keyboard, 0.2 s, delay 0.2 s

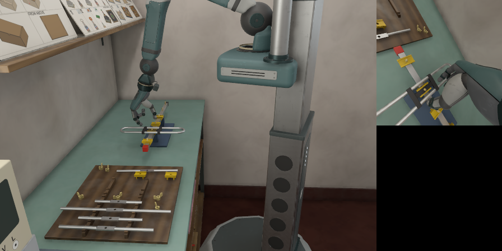R -192 494 1254, 36 92 16, -92 38 -13, 33, tips 15 13 124, 15 80 126, 7 43 74. Base. Camera 623, -1 39 92, 100 3 0

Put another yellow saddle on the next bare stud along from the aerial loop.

> f1 s54 k5 e4 j6
